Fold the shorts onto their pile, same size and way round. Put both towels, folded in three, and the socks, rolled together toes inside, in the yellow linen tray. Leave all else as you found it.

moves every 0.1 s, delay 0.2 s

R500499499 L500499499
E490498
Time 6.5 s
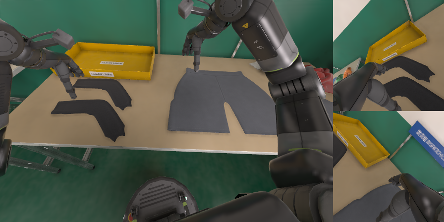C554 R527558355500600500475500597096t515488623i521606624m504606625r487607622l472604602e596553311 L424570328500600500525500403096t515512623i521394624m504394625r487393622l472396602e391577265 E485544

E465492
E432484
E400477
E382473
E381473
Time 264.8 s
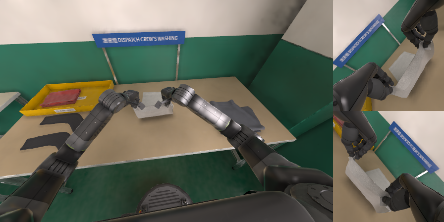C548 R500616367496597524454477586000t518536624i522553626m504548624r487548621l472549609e579604303 L458616361497597524480523405000t510464624i521451625m502449626r487453622l472451610e405607276 E492548

R504524479495500499500 L503524478495501499500
R504523478495500499500 L503523479495501499500
R503523478494501499500 L503524479495500500500
R503523478494500499500 L503523478495500500500
R503523478495500499500e507506489 L503523477494500500500
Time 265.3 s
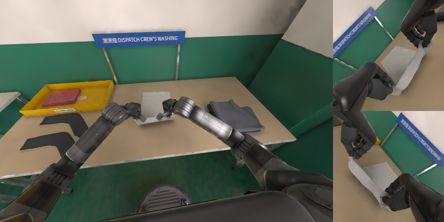C548 R502628356498599516454485588000t518536624i522553626m504548624r487548621l472549609e583609297 L460628351498599516479515403000t510464624i521451625m502449626r487453622l472451610e404613268 E492548

R504523477495500499500 L503523477494500499500
R503523477494500500500 L503523477495500499500
R503522477494500500500 L503522477495500499500
R503519479495500499500 L503519479495500500500
R503517481496500499500 L502517481495500500500
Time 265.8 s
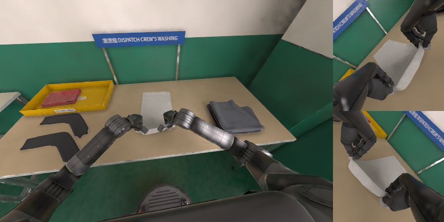C548 R504641345499600506455494589000t518536624i522553626m504548624r487548621l472549609e586613291 L462641339499600507479506402000t510464624i521451625m502449626r487453622l472451610e403617260 E492548

R502513486497500499500 L502513485
R501509490498500500500 L501509490498500500500
R501504494 L500504495
R501501497499500500500
hold
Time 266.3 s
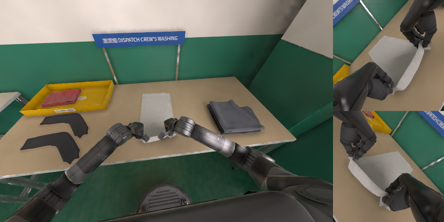C548 R505648337500600501455499589000t518536624i522552626m504548624r487548621l472549609e587616286 L463648332500600501480501402000t510464624i521451625m502449626r487453622l472451610e403619254 E492548

hold
hold
R500499500
hold
R499500500 L500500500
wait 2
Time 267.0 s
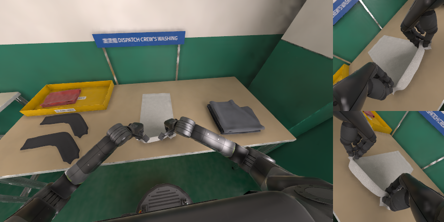C548 R505648337500600500455500589000t518536624i522552626m504548624r487548621l472549609e588616285 L463648332500600500480500402000t510464624i521451625m502449626r487453622l472451610e403619254 E492548

hold
R500502501 L500502500
R500505502 L500505502
R500510504 L499510503e498499501
R500512505 L499512505e499499501
R500514506 L499514506499501499500
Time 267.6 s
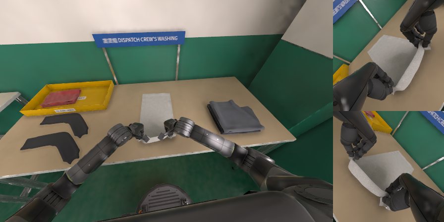C548 R504650338500600500455500589000t518536624i522552626m504548624r487548621l472549609e587617285 L463650332500600500480500402000t510464624i521451625m502449626r487453622l472451610e403620254 E492548

R500513506 L500514505
R500513505 L499513504500500500500
R500511504 L499511503
R500508503500499500500 L500508503
R500505502 L500505502
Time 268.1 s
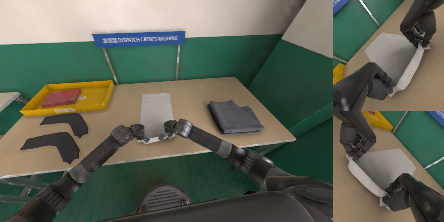C548 R504657341500600500455500589000t518536624i522552626m504548624r487548621l472549609e586618284 L462657335500600500479500402000t510464624i521451625m502449626r487453622l472451610e404620254 E492548

L500502501
hold
hold
R502501498t501532485i497478490l500501500 L499500498i497519491m502510495
R503501497t500521491i499490496m500503500r499508502l498507501 L499501497t507478491i499507497m502501498r499492501l498493501
R504500496t497496499i500511501m500518502r499521502l497521502 L499501496t505503499i500485501m501485500r498477502l497480502
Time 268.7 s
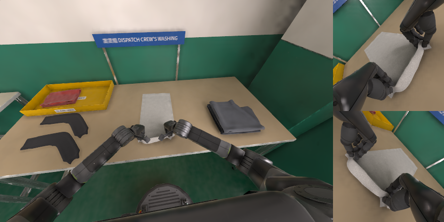C548 R504659342500600500454500589000t518536624i522552626m504548624r487548621l472549609e586618284 L462659336500600500479500402000t510464624i521451625m502449626r487453622l472451610e404620254 E492548

R504500496t497477501i499525500m500528502r499531501l499529501 L499500496t504522500i500469501m500473500r499469501l500467500
R504500497t496472501i499525499m500524501r501522499l502527499 L499500496t504527500i500468499m501476500r501473499
R503499497t498476500i498519498r502511499 L500499496t502527499i499478498m501486499r502486498
R502499497501501500500t499491499i499510498m500509499r501507499l502508498 L500499496t501510499i499492499m501492499r501494498l502494498
R502499496t500499499i500503499l501503499 L500499496t500501500l501498499
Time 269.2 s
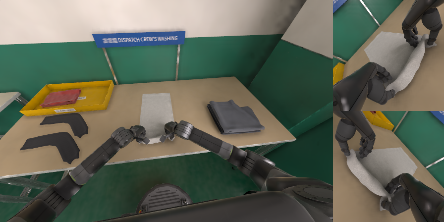C548 R506660340500600500454500589039t515519625i521573627m504573626r486575623l470577611e588618283 L462659334500600500479500402039t515480625i522426626m503426626r486424623l471421611e404620253 E492548

R502499496 L500500496
R503499496 L500500496
R503500496t500501500 L500499497t500499500
R503500496 L499499497t500499500
R503500497 L499499496
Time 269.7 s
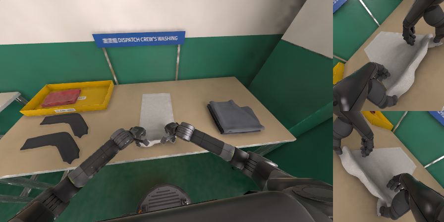C548 R507659338500600501455499589056t515511624i521582625m504582625r487582622l472584609e589618282 L462660332500600500479500402056t515489624i521418625m504418625r487418621l472416609e403620251 E492548

R503499497 L500500496
hold
L500499499
hold
hold
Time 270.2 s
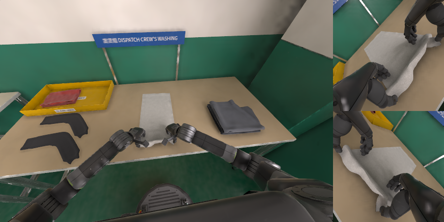C548 R508660337500600501455499589055t515512624i521582625m504582625r487582622l472584609e590618280 L461660331500600500479500402056t515488624i521418625m504418625r487418621l472416609e402620250 E492548

hold
R499491500 L499491500
R499482501499501500500 L497483501500499500500
R498476505499502500500 L495476504500498500500
R498475509e496493515 L494475508500497500500
R497479514500502500500e494493516 L495479513500497500500
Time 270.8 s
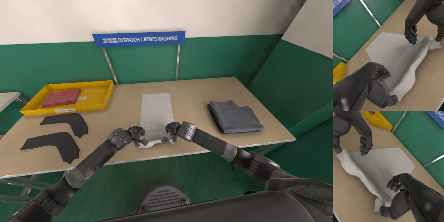C548 R508655337500600500456500590055t515512624i521582625m504582625r487582622l472584609e590618281 L461655331500600500480500402056t515488624i521418625m504418625r487418621l472416609e402620251 E492548

R498486519500503500500 L496486518500497500500
R497491526500504500500 L495490526500497500500
R497492532500503500500 L495491532500497500500
R497494534500503500500 L494494534500497500500
R497496533 L495496533500498500500
